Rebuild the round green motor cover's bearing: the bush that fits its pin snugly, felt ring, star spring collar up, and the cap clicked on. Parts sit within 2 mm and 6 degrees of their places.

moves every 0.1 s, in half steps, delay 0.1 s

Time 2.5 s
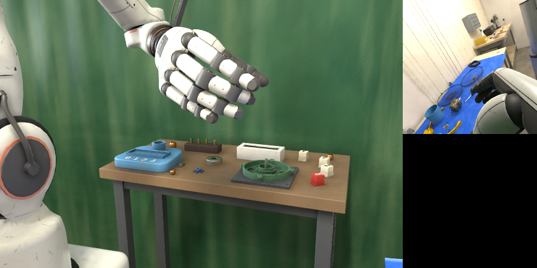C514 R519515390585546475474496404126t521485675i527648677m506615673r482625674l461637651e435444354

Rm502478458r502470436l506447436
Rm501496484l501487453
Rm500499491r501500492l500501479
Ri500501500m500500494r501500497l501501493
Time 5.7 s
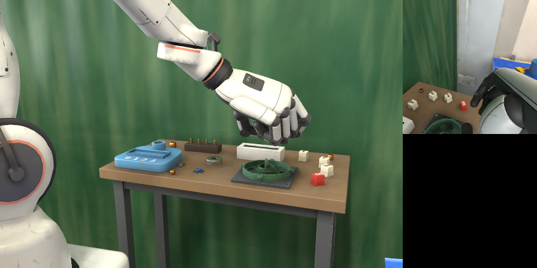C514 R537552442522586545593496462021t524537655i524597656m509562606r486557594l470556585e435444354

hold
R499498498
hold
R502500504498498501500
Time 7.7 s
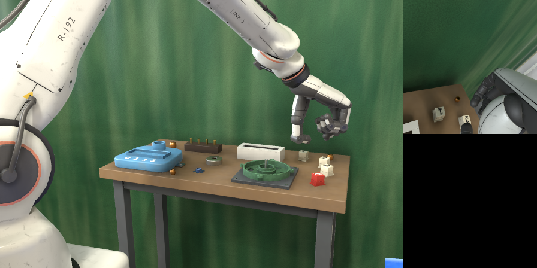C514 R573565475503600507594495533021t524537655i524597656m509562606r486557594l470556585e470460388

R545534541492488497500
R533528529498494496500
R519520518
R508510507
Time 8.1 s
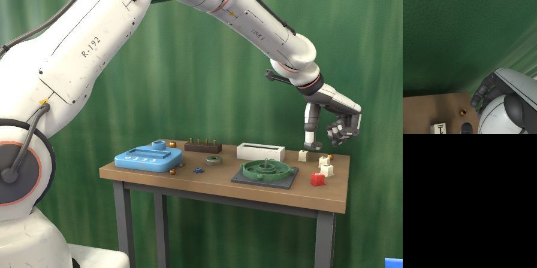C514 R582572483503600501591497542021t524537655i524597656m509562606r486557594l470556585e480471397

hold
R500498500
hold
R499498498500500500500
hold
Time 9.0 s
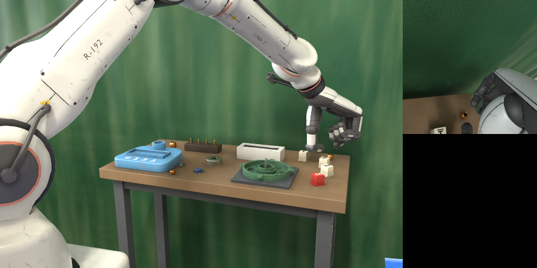C514 R583573484504600502591496542021t524537655i524597656m509562606r486557594l470556585e482472398

R503506503
R503504503
R503504501
R503506501
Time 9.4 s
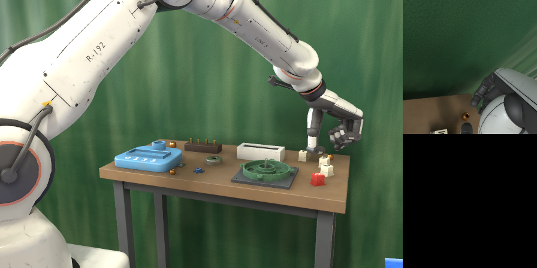C514 R584575485504600502591496542021t524537655i524597656m509562606r486557594l470556585e483474399

R501506502
R502506504
R502504504
R500504500
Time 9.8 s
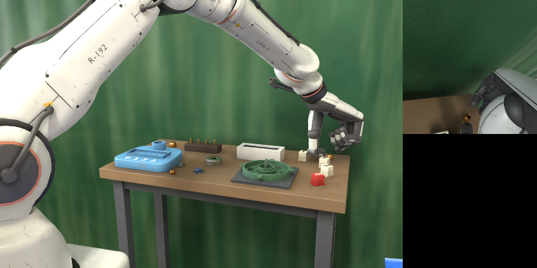C514 R584577485504600502591496542021t524537655i524597656m509562606r486557594l470556585e484475400

R499504498
R499504498
R499506498
R497504499
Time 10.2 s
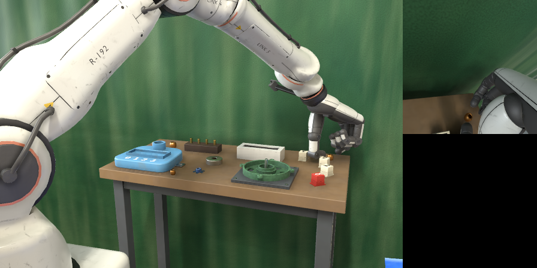C514 R585578485504600502591496542021t524537655i524597656m509562606r486557594l470556585e484476400

R497504499
R497504499
R499506498
R499506498
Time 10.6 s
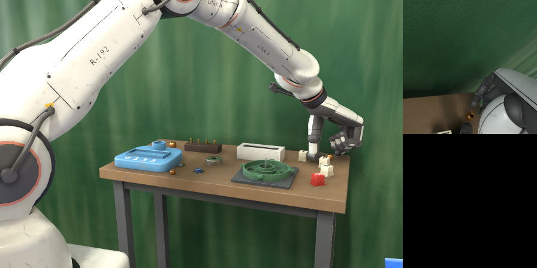C514 R585580485504600502591496542021t524537655i524597656m509562606r486557594l470556585e484477400

R497506499
R497498499
hold
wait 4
R499488498t500502500i500498500
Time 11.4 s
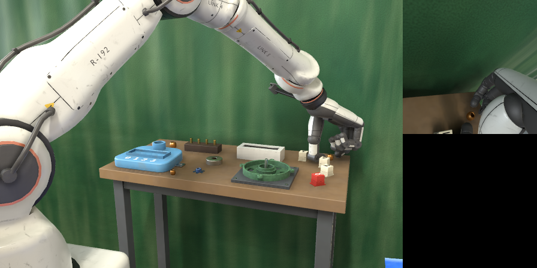C514 R585580486504600502591496542021t524537654i524597656m509562606r486557594l470556585e485477400

R501482497t500504500i500495500
R501484497
Rt501503500i501495500
Ri501495500
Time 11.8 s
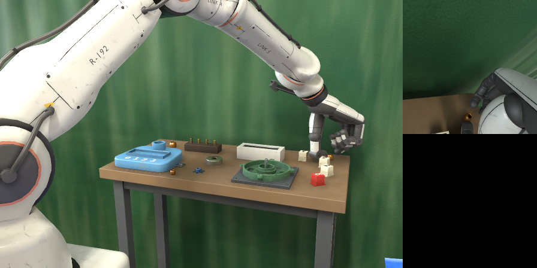C514 R585578485504600502591496542015t524541654i524593656m509562606r486557594l470556585e484476400

R497496499t500502500i500495500
Rt500502500i500495500
Rt500503500i501495500
Rt500503500i501495500
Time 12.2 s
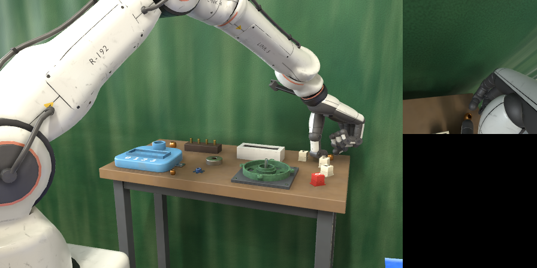C514 R585578485504600502591496542010t524543655i525587657m509562606r486557594l470556585e484476400

Rt500504500i501495500
Rt500504500i500495500
Rt500504500i500495500
Rt500504500i500495500
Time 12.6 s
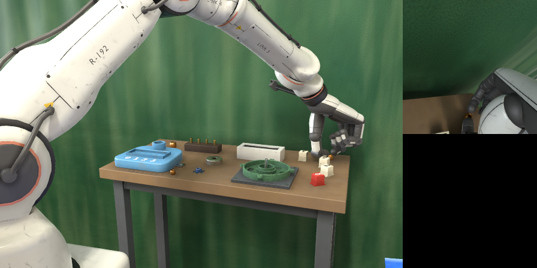C514 R585578485504600502591496542002t525548655i526581657m509562606r486557594l470556585e484476400

Rt500504500i501495500
Rt500501499i500498499
Rt501504498i501496497m500500497r500500497l501500498
Rt501507496i501493495m500499495r500500496l501500496
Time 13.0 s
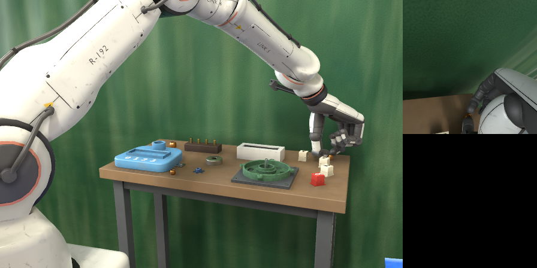C514 R585578485504600502591496542001t524548655i526579657m509562605r486557593l470556584e484476400

Rr500500496
Rt501509496i501491496m500500495r500500496l501501496
Rm500500495r500500496l501501496
Rr500500496
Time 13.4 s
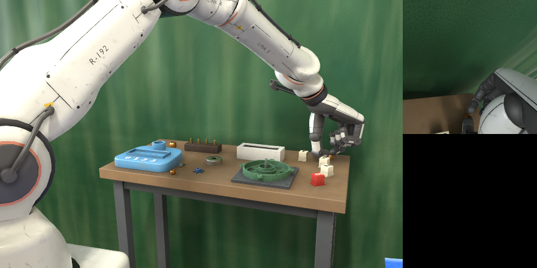C514 R585578485504600502591496542001t525548655i526579657m509561598r486557588l470557579e484476400

Rm500500496r499501496l500501497
Rm500500496r499501496l500501497
R497496499
Rm500501496r500501497l500501497
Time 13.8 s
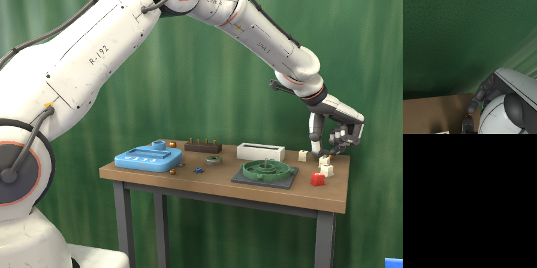C514 R585578485504600502591496542001t525548655i526579658m509561594r486557583l470558575e484476400

hold
hold
R499488498m500502498r499502498l500501499
R498476496
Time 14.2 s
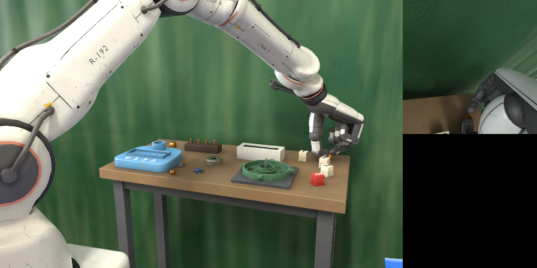C514 R585577485504600502591496542001t525548655i526579658m509563590r486558581l469559573e484476400

R499456498
R494442496500502500500r500502499
R476434487500506500500
R453438473500512500500
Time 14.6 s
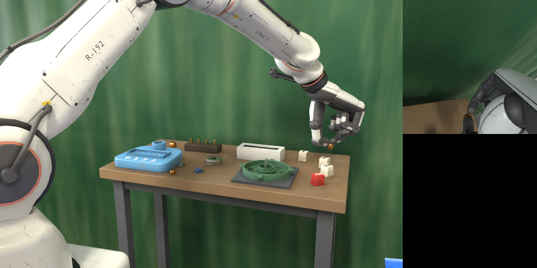C514 R583566484504600502592496540002t525548655i526579658m509564589r486561579l469560572e480471397

R431458459500518500500
R416482451498524501500
R411498451498524501500
R411500451498524501500
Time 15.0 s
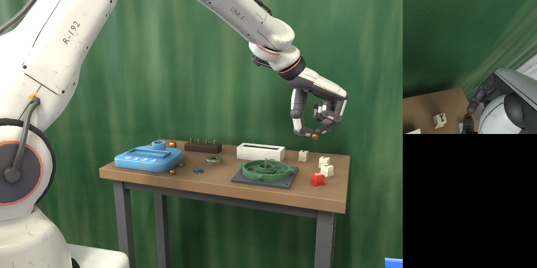C514 R569561476505600502596495527002t525548655i526579658m509564589r486561579l469560572e471462391

R410502449497526503500
R409500447497526503500
R412502448496524502500
R413502450496524502500
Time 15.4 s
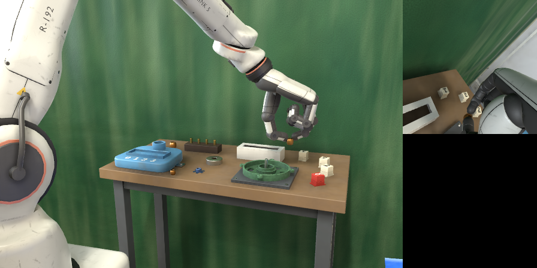C514 R550561465505600502599495509002t525548655i526579658m509564589r486561579l469560572e459453384

R424506456497522503500
R439510464497518503500
R466516478
R487520491
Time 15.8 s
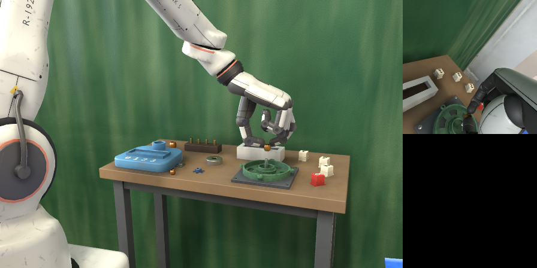C514 R536562457505600500600495494002t525548655i526579658m509564589r486561579l469560572e450449378

R497514497499500503500
hold
hold
hold
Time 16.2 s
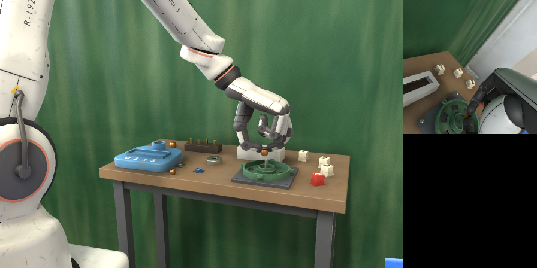C514 R535564456504600500600496494002t525548655i526579658m509564589r486561579l469560572e450449378

hold
R502504499
R504508500
R504508498
hold
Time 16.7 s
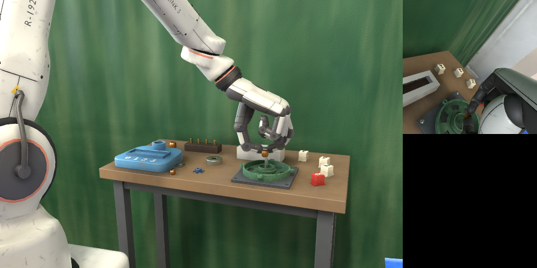C514 R536566457504600500600496494002t525548655i526579658m509564589r486561579l469560572e451450379

R501500497
R501502497
R501502497
R501500497
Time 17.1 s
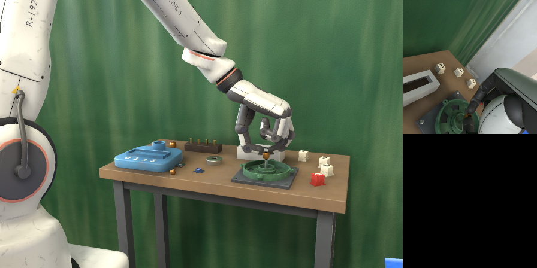C514 R536566456504600500600496494002t525548655i526579658m509564589r486561579l469560572e451450379

R501500497
R501500497
R501502497
R501500497
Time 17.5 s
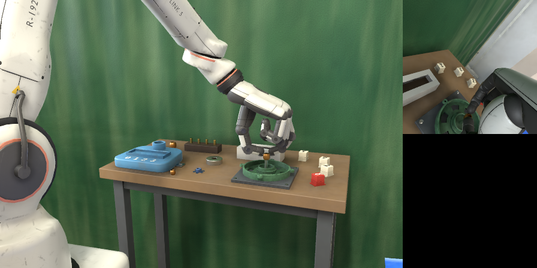C514 R536567456504600500600496494002t525548655i526579658m509564589r486561579l469560572e452450379

R499498498
hold
hold
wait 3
R499500498
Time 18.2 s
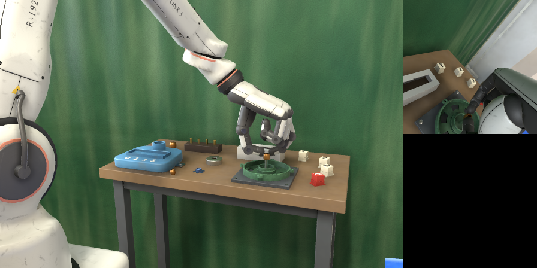C514 R537567456504600500600496494002t525548655i526579658m509564589r486561579l469560572e452450379

R497502499t501516493i503485491m500499502r500500502l501499501
R497504499t503525487i505477484l501499502
R497506499t504530484i507472480r500500501l501499501
R497508497t504530483m500501499r500500499l500500499
R497512497
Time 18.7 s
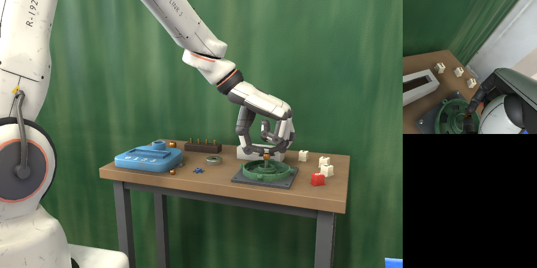C514 R536567456504600500600496494001t524549655i526579658m509563591r486561581l469559574e452450379

Ri507471479l500501499
Rr499501499
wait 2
R497514497
R497520497
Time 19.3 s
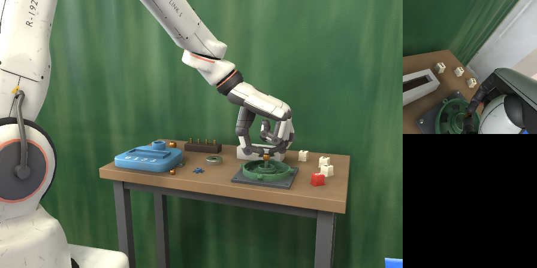C514 R536567456505600500600495494002t524549655i526579658m509564589r485561580l469560572e452450380

R497524497
R496528495
R496530495i506472481
R496532495
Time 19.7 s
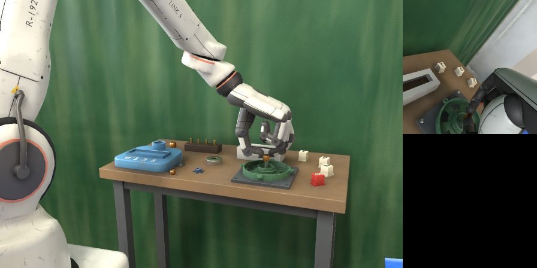C514 R536568456505600501600495494002t524548655i526579656m509564589r485561580l469560572e452450380

R496536495
R496540495
R496544495
R494546496
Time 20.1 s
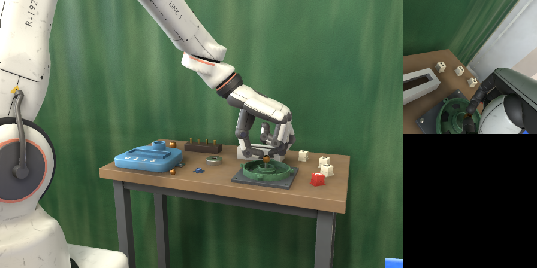C514 R536569456505600501600495494002t524548655i526579656m509564589r485561580l468560572e452450380

R494544496
R496540495
R495538494
R493538494
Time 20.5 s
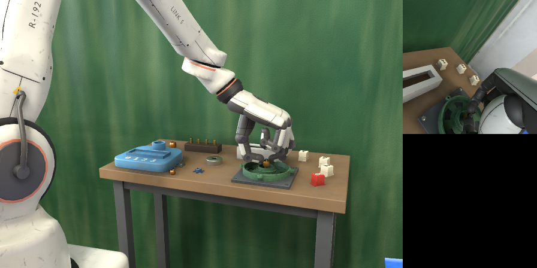C514 R536572456505600501600495494002t524548654i526579657m509564589r485561580l468560572e453451381

R493538494
R493538494
R493534494
hold
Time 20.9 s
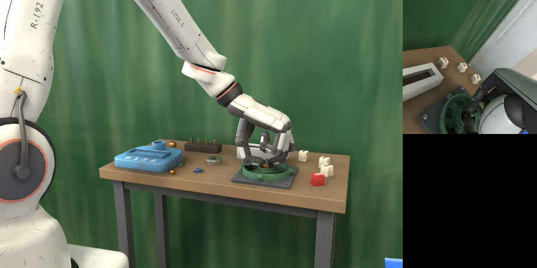C514 R536574456505600501600495494002t525549654i526580657m509564589r485561580l469560572e453451382

hold
R496526495t502516493i503484492
R497516497t500500501i500499500
R498506501t500499500i499501500
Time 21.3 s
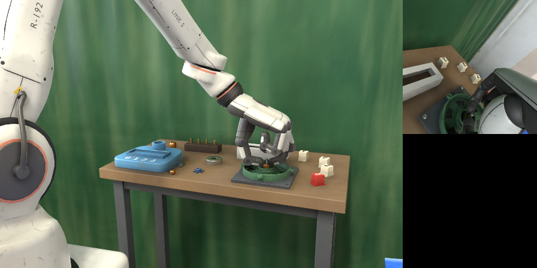C514 R536574456504600501600496494002t525549654i528580657m509564589r485561580l468560572e453451382

R499496503t499498500i498502500
R498490501t500497500i499503500
R498484496t500497500i499504500m500499502r500499502l500499502
R498482496t500499500i499504500m500499508r500500505l500500504
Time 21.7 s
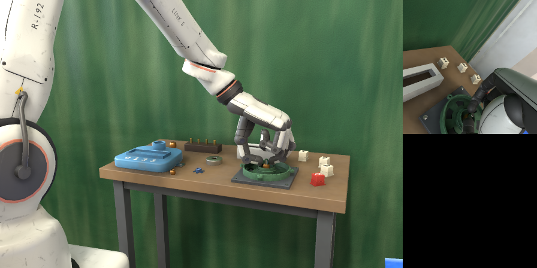C514 R536573456504600500600496494005t524546654i526582657m509564590r485561580l468560572e453451382

R498484496t500501501m500497511r500497508l501498505
Rm500498510r500499505l502497508
R499498498m500498505r501496506
Rt500501500m500500503r500498505l501499505
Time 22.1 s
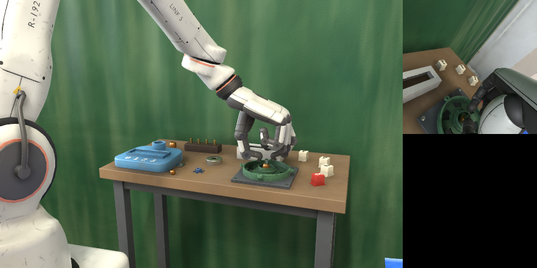C514 R536570456504600500600496494005t524547655i525586657m509561601r486559587l469556580e452450380

Rm500501503r500498504
Rr500500503l500500502
Rm500501502r500501502
Rt500505500i501494500
hold
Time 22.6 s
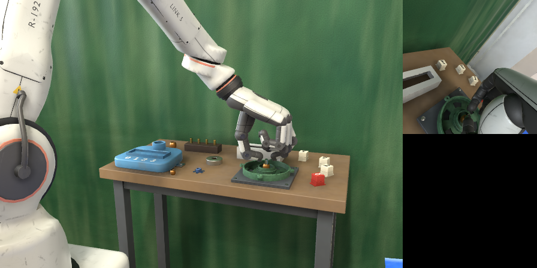C514 R536570456504600500600496494005t524547655i525586657m509561604r486557593l469556584e452451381

Rt500505500i501494500
Rt500503500i500494500
Rt500503500i500494500
Rt500503500
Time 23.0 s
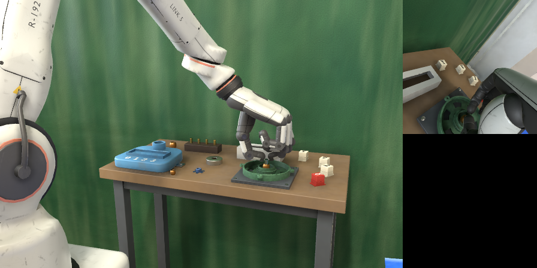C514 R536570456504600500600496494000t524553655i526579657m509562605r486557594l469556584e452451381

Rt500504499i500499499
Rt500501499i500497498
Rt501503497i501495497m500500498r500500498l501500498
Rt501504497i501494497m500499495r500500496l501501496
Rt501505497i501494497r500500496
Rt501506497i501493497m500500495r500500496l501501496
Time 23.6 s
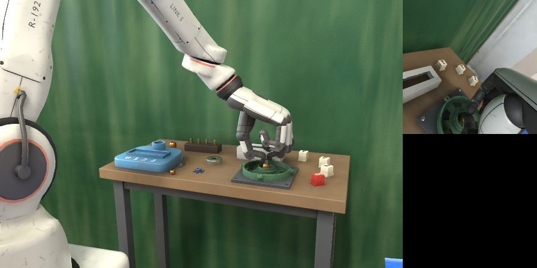C514 R536570456504600500600496494000t524554655i526576657m509562603r486557591l470556582e452451381

Rt501505498i501495498m500500495r500500496l501501497
Rt501504498r500501496l500501497
R499502498m500500496r500501496l500500497
R499508498t501505497i501494497m500500496r500501496l500501497
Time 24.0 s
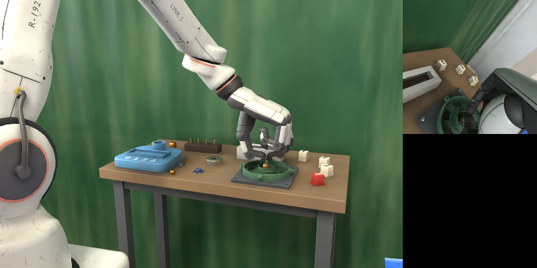C514 R536570456504600500600496494000t524554655i526576657m510561596r486557586l470558578e452451381

R497512497t501506497m500500496r500501496l500501497
R497516497t501507497i501494497m500501497l500501497
R496520495m500501498r499501497
R496524495m500502498r499502498
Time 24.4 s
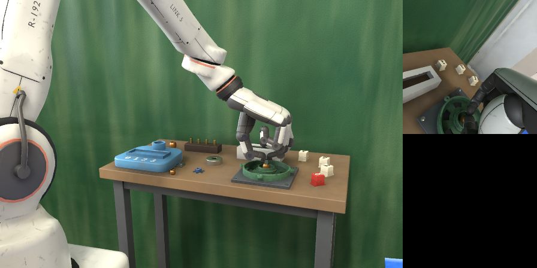C514 R536570456505600500600495494000t524554654i526576656m510562592r486559582l469559574e452451381

R495528494i501493498l500500499
R495532494
R495536494
R494538492
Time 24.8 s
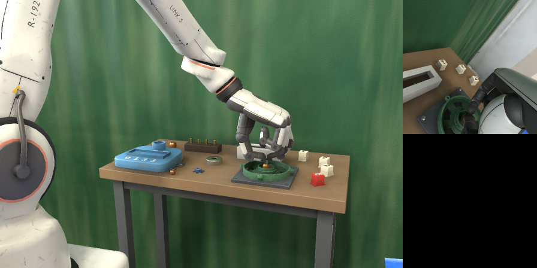C514 R536571456505600501600495495000t524554653i526577656m510564590r486560580l469559573e452451381

R492532493
R492536493
R491540491
R493546490
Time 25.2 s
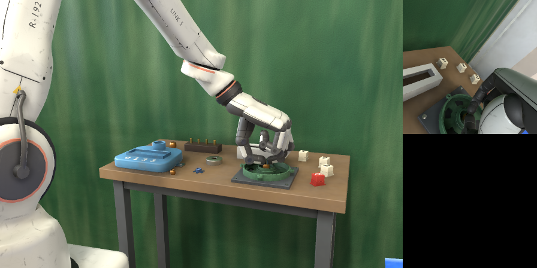C514 R536573456505600501600495494000t524554652i526577655m510564590r486560580l469559573e453451382

R493546490
hold
R491546491
hold
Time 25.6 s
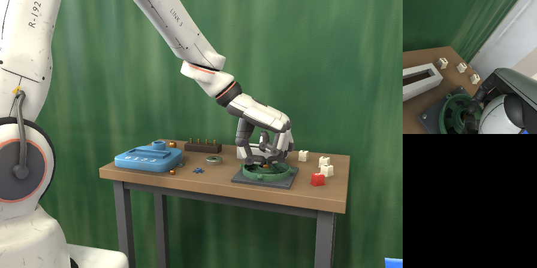C514 R536573456505600502600495494000t524554652i526578654m510564590r486560580l469559573e453451382

hold
R493538490t500503500i500495500
R494530492t500499500i500499500
R495514494i500501500
R496494495t500498501i500501501
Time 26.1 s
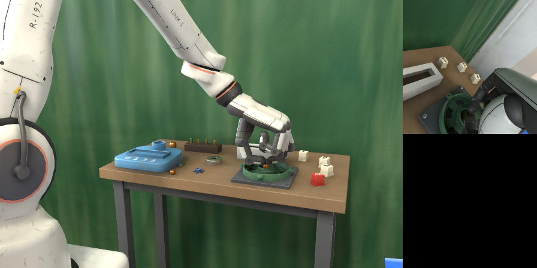C514 R536574456505600501600495494000t524554651i527578653m510564590r486560580l469559573e453451382

R499474498t500497501i500502501
R501460502t500497500i500502500
R501462502t500491501i498510500m500499506r500500504l501498503
R500478500t500492502i498510502m499498510r500498505l501496505
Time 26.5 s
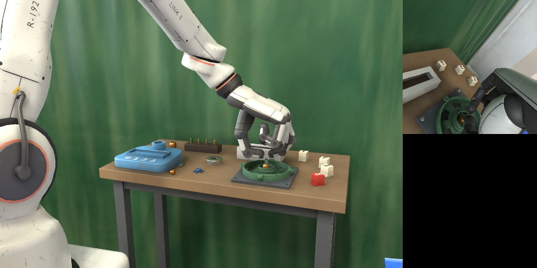C514 R536568456504600500600496494001t524550652i526581654m510563590r486560580l469559573e452450380

R500490500t500493502i499508502m499498510r500496506l500499506
Rt500497502m499500508r500498507l501499504
Ri500501501m500499504r500499506
Rm500500503r500501505l501500502
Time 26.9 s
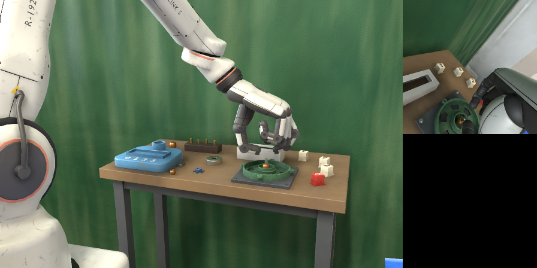C514 R536566456504600500600496494013t524542655i525591656m509561603r486557589l469556579e451450379

Rm500501503r500500503l501500502
Rm500501502r500500503l500500502
R502500499l500500502
Rl500500503
